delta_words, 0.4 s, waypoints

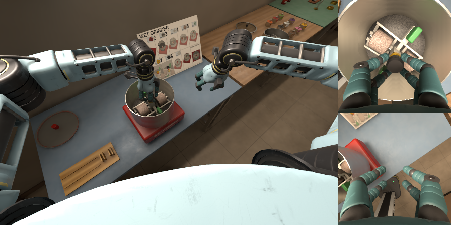R 157 418 366, -6 95 29, 100 5 3, 34, tips 18 -25 131, 19 25 131, -19 25 131, -19 -25 131. L -86 478 346, 0 100 -1, 29 1 96, 23, tips 19 20 131, 19 -19 131, -19 -12 132, -19 19 131. Base. Camera 673, 0 88 48, 100 0 0

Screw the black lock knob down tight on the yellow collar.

R left 1 away 1 tipaway 0 open 1t500501500i500500500m500500500r500500500 L left 2 down 1 away 2 cw 62 close 18t500492498i500513496m500514494r500488496 B500500500
